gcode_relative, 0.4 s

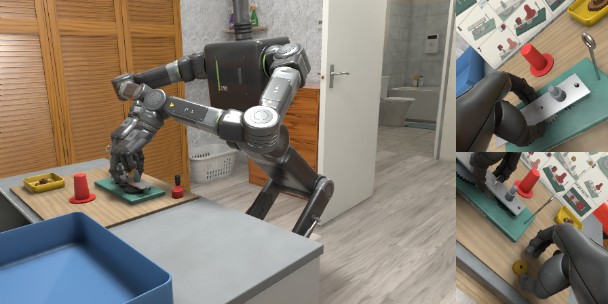R 450 -119 57, 0 0 -100, 98 17 0, 36, tips 15 22 124, 23 72 125, 7 72 125, -10 41 66, -22 40 59. L 537 46 52, 0 0 -100, -100 1 0, 35, tips 15 -22 124, 24 -72 125, 7 -72 125, -10 -43 56, -22 -42 51. Base. Camera 996 966 361, -65 -72 -24, -74 68 -3

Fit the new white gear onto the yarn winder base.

T1 G91 G1 X0.1 Y0.1 Z-26.7 A0.0 B0.0 C0.0 S35.6
T2 G91 G1 X-0.3 Y-0.2 Z17.0 A0.0 B0.0 C0.0 S47.2
T2 M100 (thumb) -0.3 8.3 0.1
T2 M100 (index) 0.1 -7.5 0.1
T2 M100 (middle) 0.1 -7.5 0.2
T2 M100 (ring) 0.1 0.2 3.2
T2 M100 (little) -0.6 0.6 2.6
